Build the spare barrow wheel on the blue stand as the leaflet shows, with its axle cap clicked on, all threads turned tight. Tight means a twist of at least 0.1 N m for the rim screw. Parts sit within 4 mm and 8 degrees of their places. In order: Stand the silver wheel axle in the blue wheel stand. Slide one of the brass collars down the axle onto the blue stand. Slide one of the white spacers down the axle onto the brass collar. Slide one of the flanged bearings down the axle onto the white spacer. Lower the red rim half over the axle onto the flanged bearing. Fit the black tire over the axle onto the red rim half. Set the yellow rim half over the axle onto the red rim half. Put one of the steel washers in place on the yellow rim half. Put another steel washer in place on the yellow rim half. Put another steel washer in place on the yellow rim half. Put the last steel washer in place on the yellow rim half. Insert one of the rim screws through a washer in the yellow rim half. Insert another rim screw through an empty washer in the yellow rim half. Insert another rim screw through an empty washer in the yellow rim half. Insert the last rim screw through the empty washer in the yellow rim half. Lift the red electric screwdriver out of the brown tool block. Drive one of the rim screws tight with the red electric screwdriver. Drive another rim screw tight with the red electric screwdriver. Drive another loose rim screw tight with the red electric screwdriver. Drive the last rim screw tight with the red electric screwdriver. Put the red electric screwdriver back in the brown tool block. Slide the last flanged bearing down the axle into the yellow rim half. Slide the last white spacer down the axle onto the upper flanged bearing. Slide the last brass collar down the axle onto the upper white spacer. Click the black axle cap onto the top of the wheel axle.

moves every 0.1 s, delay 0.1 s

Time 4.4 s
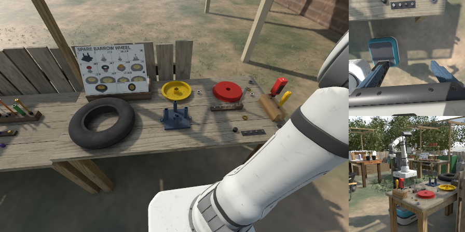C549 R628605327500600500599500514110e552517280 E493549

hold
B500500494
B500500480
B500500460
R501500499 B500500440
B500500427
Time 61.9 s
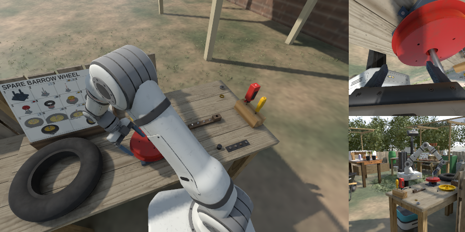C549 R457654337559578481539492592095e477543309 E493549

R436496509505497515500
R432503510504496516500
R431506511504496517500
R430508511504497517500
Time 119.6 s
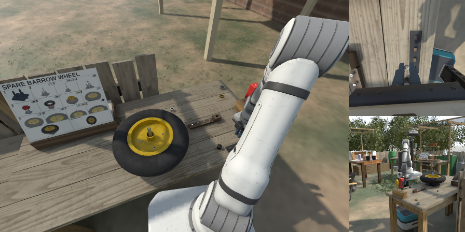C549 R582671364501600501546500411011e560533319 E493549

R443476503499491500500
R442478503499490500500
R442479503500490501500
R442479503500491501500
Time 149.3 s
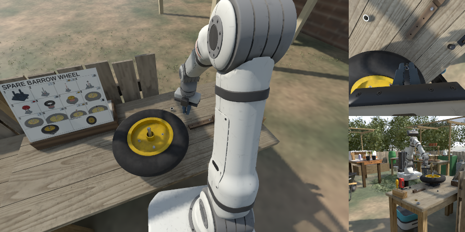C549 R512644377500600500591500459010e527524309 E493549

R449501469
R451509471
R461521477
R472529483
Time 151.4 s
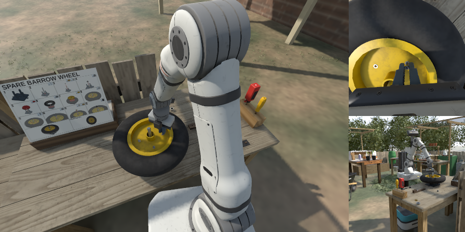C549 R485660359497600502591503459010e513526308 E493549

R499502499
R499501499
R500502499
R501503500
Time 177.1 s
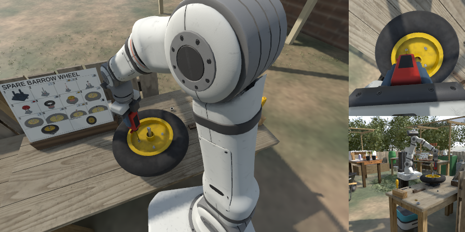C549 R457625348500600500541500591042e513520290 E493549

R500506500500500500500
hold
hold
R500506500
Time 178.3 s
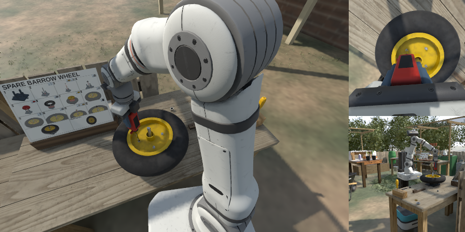C549 R456626348500600500541500591042e513520291 E493549

hold
hold
hold
hold
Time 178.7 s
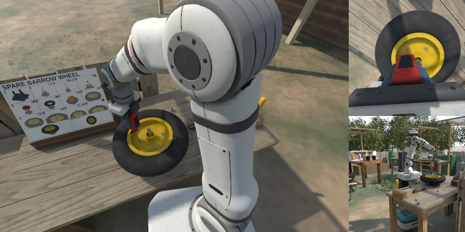C549 R456626348500600500541500591042e513520291 E493549

R500506500
hold
R500506500
hold
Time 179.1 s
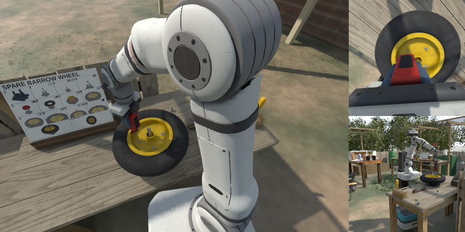C549 R456627348500600500541500591042e512520291 E493549

R500506500
hold
R500506500
hold
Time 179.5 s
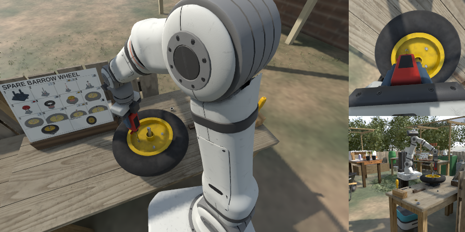C549 R456627348500600500541500591042e512520291 E493549

R500506500
hold
hold
hold
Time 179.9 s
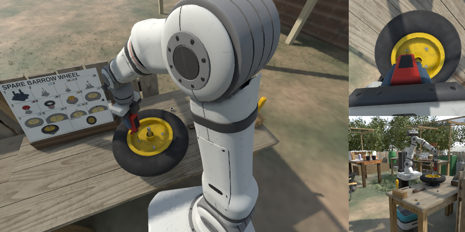C549 R456627348500600500541500591042e512520291 E493549

hold
hold
hold
hold
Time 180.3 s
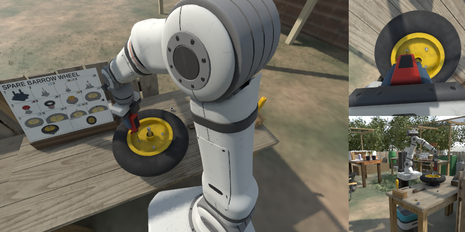C549 R456627348500600500541500591042e512520291 E493549

hold
hold
hold
R501505500
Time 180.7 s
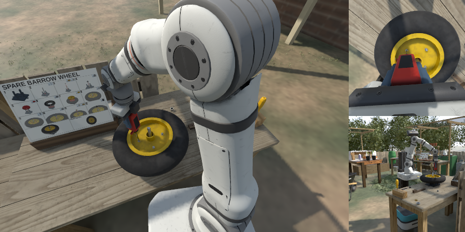C549 R456627348500600500539500592042e512520291 E493549

hold
hold
hold
R500506500
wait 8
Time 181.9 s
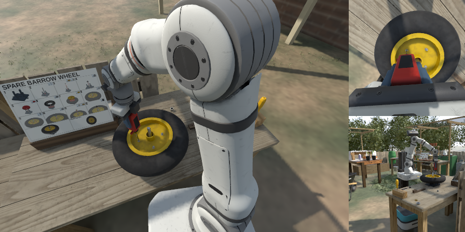C549 R456627349499600500540500591042e512520291 E493549

hold
R501500500
R501495500
R501489499
R503483498
R511478494
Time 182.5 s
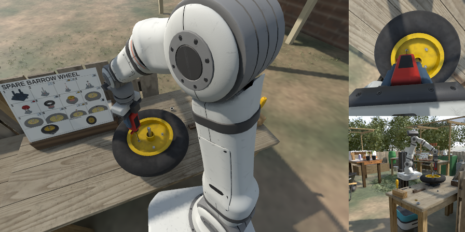C549 R457626348499600500540500591042e514520289 E493549

R522477489
R534481483
R539486481
R531495485
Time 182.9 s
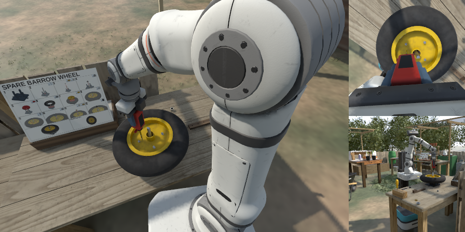C549 R465619345498600500541500591042e521517283 E493549

R523496489
R513497494
R504499498
hold
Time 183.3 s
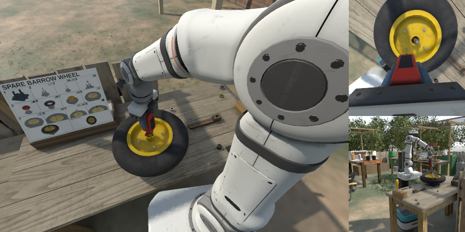C549 R475617340499600500541500591042e528516275 E493549

hold
R501505498
R502512497
R502515498
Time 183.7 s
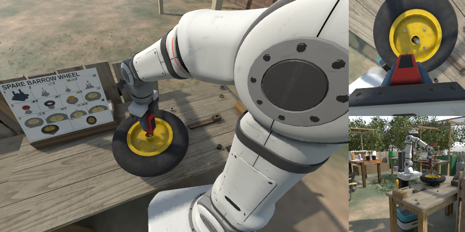C549 R475618339500600500541500591042e528516276 E493549

R501514499
R500511500
R500508500
R500506500
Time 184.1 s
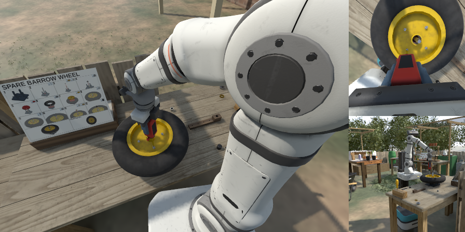C549 R476625339500600500541500591042e526516278 E493549

R500506500
R500507500
hold
hold
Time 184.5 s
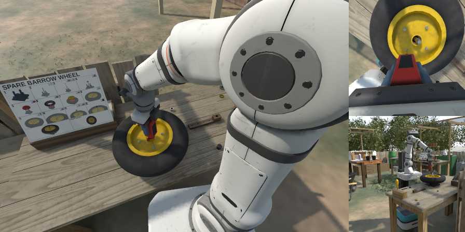C549 R476626339500600500541500591042e526516279 E493549

hold
R500507500
hold
R500507500
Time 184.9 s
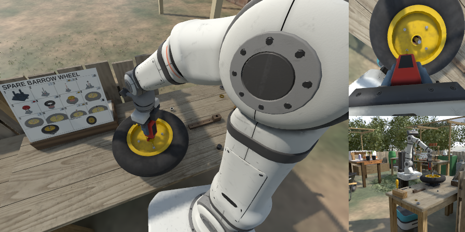C549 R476626339500600500541500591042e526516279 E493549

hold
R500507500
hold
R500507500
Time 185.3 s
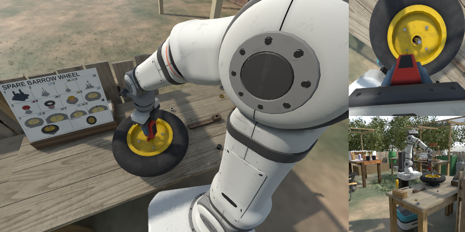C549 R476626339500600500541500591042e526516279 E493549

hold
hold
R500507500
hold
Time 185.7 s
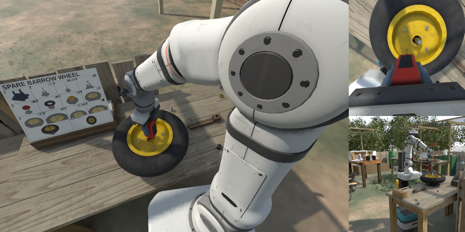C549 R476626339500600500541500591042e525516279 E493549

hold
hold
R500507500
hold
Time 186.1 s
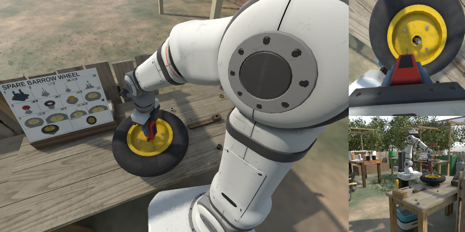C549 R476626339500600500541500591042e525516279 E493549

hold
hold
hold
hold
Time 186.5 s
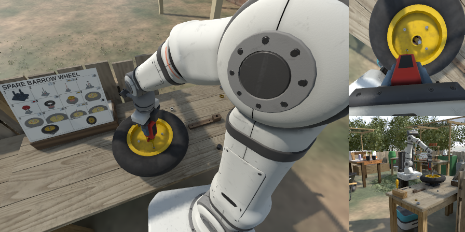C549 R476627339500600500541500591042e525516279 E493549

R500506500
R500507500
hold
hold
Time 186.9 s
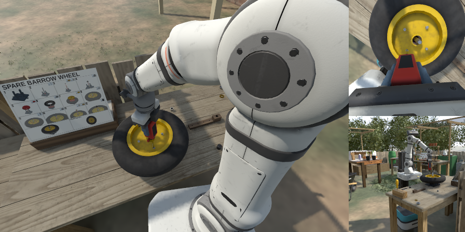C549 R476627339500600500541500591042e525516279 E493549

hold
hold
hold
hold
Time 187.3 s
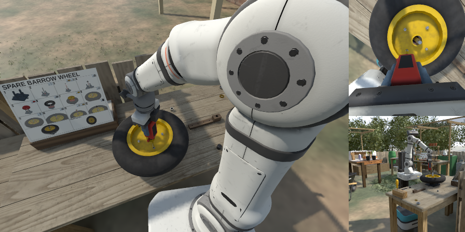C549 R476627339500600500540500592042e525516279 E493549

hold
hold
R501500500
R501494500
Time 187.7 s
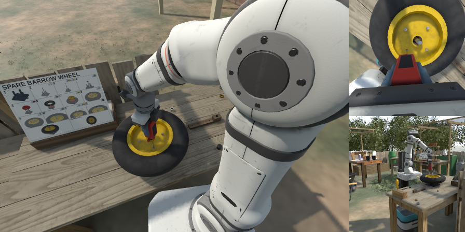C549 R476627339500600500540500592042e525516279 E493549

R501489499
R502483501
R506478510
R511476522
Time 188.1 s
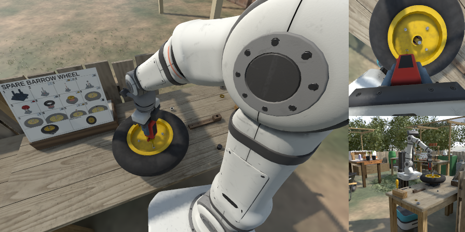C549 R476625339499600500540501592042e527516277 E493549

R516480534
R517487538
R513494533501500499500
R510496524
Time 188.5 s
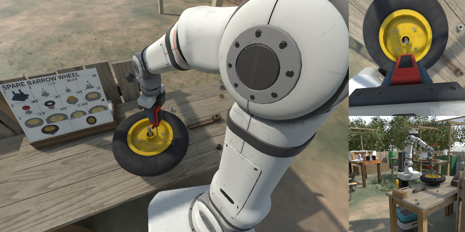C549 R481618352499600500541501591042e526516282 E493549

R505496512
hold
R500499500
hold
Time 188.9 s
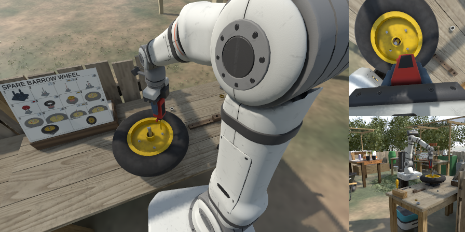C549 R484617358500600500542500591042e525517285 E493549

R501500500
R502505500
R503511501
R502514501
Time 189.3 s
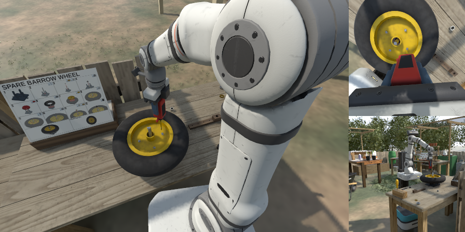C549 R484618359500600500541500591042e525517285 E493549

R501514500
R501511499
R500508500
R500506500
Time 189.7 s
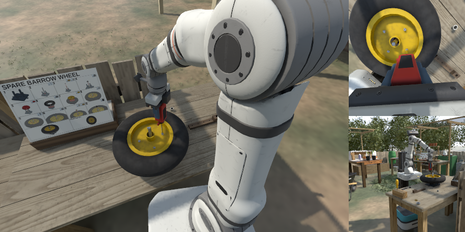C549 R485625359500600500541500591042e524518288 E493549

R500506500
hold
R500506500
hold
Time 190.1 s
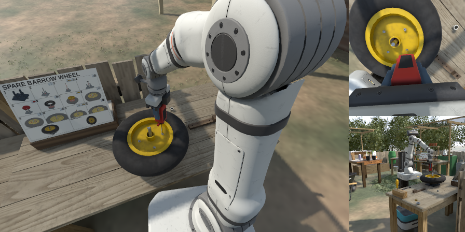C549 R485626359500600500541500591042e523518289 E493549

hold
R500507500
hold
hold
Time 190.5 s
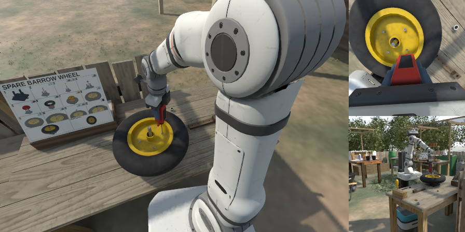C549 R485626359500600500541500591042e523518289 E493549

hold
hold
R500506500
hold
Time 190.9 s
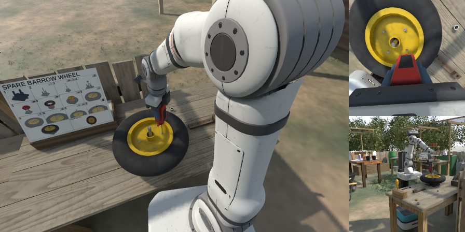C549 R485626359500600500541500591042e523518289 E493549

hold
hold
R500506500
hold
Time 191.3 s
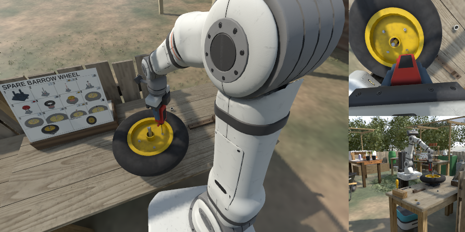C549 R485626359500600500541500591042e523518289 E493549

R500506500
hold
R500506500
hold
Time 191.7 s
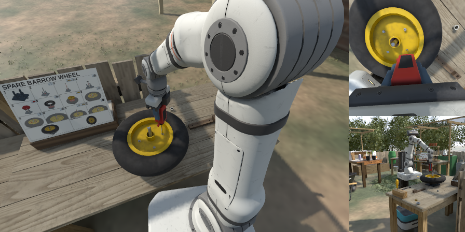C549 R485626359500600500541500591042e523518289 E493549

R500506500
hold
R500506500
hold
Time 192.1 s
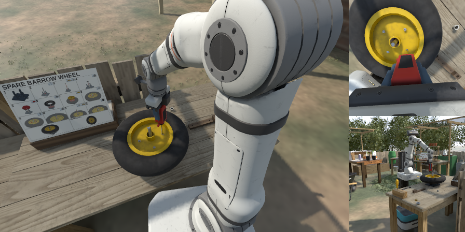C549 R485627359500600500541500591042e523518289 E493549

R501506500
R500506500
R500506500
hold
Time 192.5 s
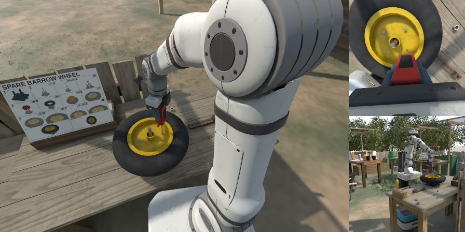C549 R485627359500600500541500591042e523518289 E493549

hold
hold
hold
hold
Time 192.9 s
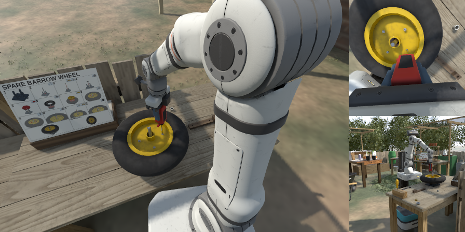C549 R485627359500600500541500591042e523518290 E493549

hold
hold
hold
hold
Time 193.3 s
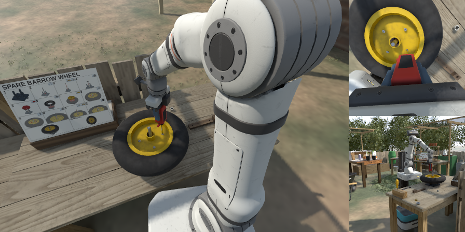C549 R485627359500600500540500591042e523518290 E493549

hold
hold
hold
hold
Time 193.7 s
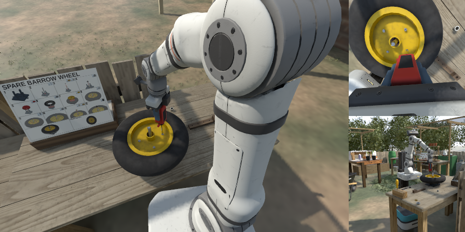C549 R485627359500600500540500592042e522518290 E493549

R501506500
hold
hold
hold
R500506500
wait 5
R500500500
R500495500
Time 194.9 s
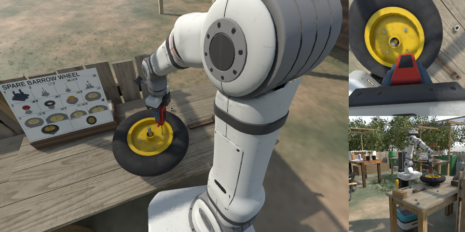C549 R485627359500600500540500591042e522518290 E493549

R500489500
R500483501
R493483503
R484487507
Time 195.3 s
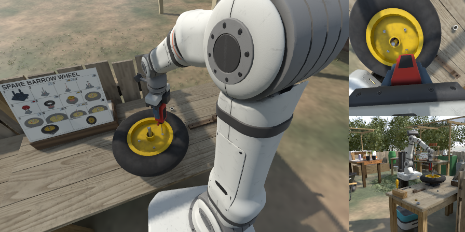C549 R485623359500600500542500591042e524518288 E493549

R476490511
R472491513
R471493513
R472494513
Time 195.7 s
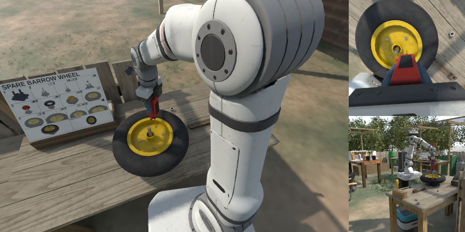C549 R475619363500600500542500591042e520519291 E493549

R478495510
R485496507
R493498503
hold
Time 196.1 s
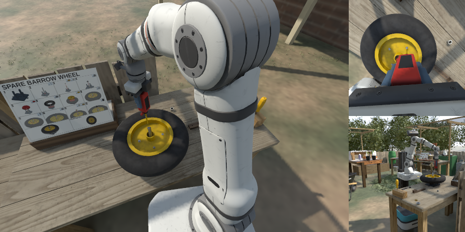C549 R466617367500600500542500591042e515521297 E493549

hold
hold
R501505499
R502512499
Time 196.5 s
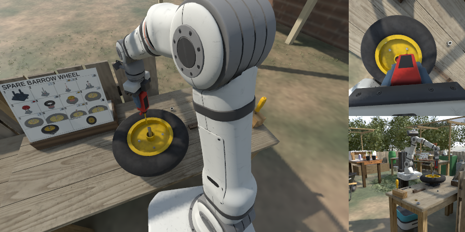C549 R465617368500600500541500591042e514521297 E493549

R502515499
R501514499
R500511499
R500508500
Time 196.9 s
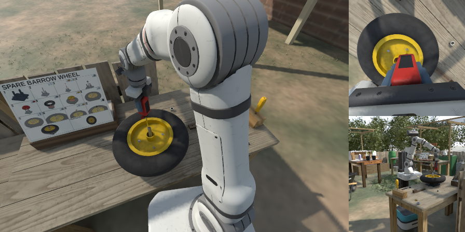C549 R466624367500600500542500591042e513522298 E493549

R500506500
R500505500
R500504499
hold
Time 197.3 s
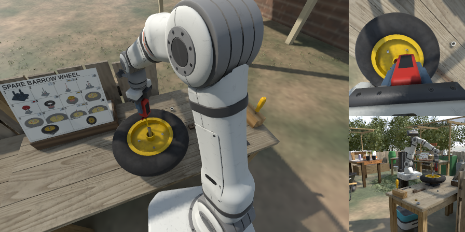C549 R465626368500600501542500591042e512523300 E493549

R500505500
hold
hold
hold
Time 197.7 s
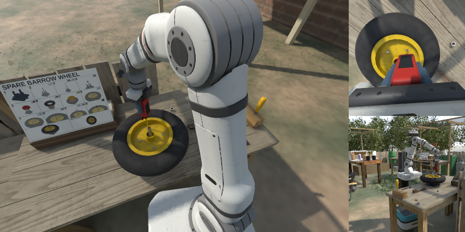C549 R465626368500600500541500591042e512523300 E493549

hold
R500505499
hold
hold
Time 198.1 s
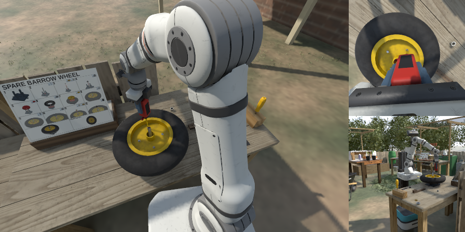C549 R465626368500600501541499591042e512523300 E493549

R500505500
hold
hold
R500505500
